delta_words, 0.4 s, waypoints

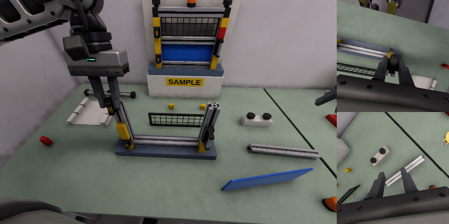R 445 235 263, 11 91 40, 84 13 -53, 37. L -147 213 247, 0 97 -22, -100 1 6, 25. Base. Head 15 45. Camera 478, 0 71 71, 100 0 0

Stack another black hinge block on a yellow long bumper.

L down 15 tipaway 3 close 1 B500500500
